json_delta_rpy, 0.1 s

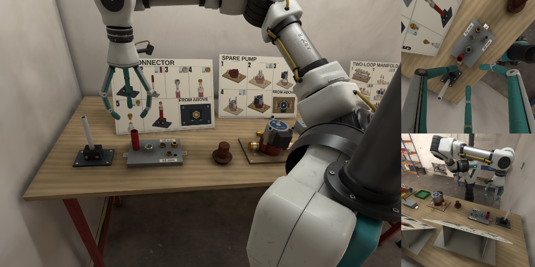R 562 -3 204, 0 0 -100, -87 50 0, 64, tips 0 -37 200, 34 19 200, -34 20 200. Camera 52 263 547, 52 -61 -60, -72 -69 9

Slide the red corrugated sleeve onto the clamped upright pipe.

{"arm": {"position": {"x": 5.9, "y": -4.0, "z": -11.0}, "rotation": {"roll": 0.0, "pitch": 0.1, "yaw": 3.9}, "grip": 0.32, "thumb": {"thumb_x": 0.0, "thumb_y": 1.0, "thumb_z": 0.0}}}
